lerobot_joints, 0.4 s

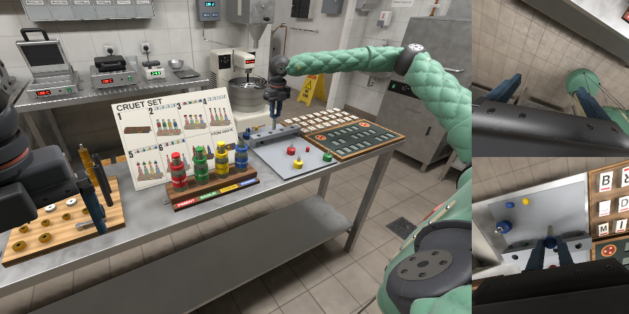R joints 114 41 -109 96 -73 86 -117, 817 -206 969, 0 0 -100, -22 -98 0, 24. L joints 36 121 -20 115 121 -97 12, 440 646 1144, 0 0 -100, 0 -100 0, 110. Torso joints 494. Base. Camera 142 589 1402, 65 -54 -54, -64 -77 0
{"right_j1.pos": 114.2, "right_j2.pos": 41.3, "right_j3.pos": -109.0, "right_j4.pos": 95.8, "right_j5.pos": -72.7, "right_j6.pos": 85.6, "right_j7.pos": -116.7, "right_grip.pos": 22, "left_j1.pos": 36.2, "left_j2.pos": 120.5, "left_j3.pos": -19.7, "left_j4.pos": 114.7, "left_j5.pos": 120.7, "left_j6.pos": -96.7, "left_j7.pos": 11.9, "left_grip.pos": 100, "t1.pos": 493.7, "forward.pos": 0.0, "left.pos": 0.0, "turn_left.pos": 0.0}

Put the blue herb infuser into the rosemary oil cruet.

{"right_j1.pos": 118.4, "right_j2.pos": 38.7, "right_j3.pos": -107.3, "right_j4.pos": 95.0, "right_j5.pos": -68.6, "right_j6.pos": 89.3, "right_j7.pos": -114.7, "right_grip.pos": 0, "left_j1.pos": 36.2, "left_j2.pos": 120.5, "left_j3.pos": -19.7, "left_j4.pos": 114.7, "left_j5.pos": 120.7, "left_j6.pos": -96.7, "left_j7.pos": 11.9, "left_grip.pos": 100, "t1.pos": 493.6, "forward.pos": 0.0, "left.pos": 0.2, "turn_left.pos": 0.0}
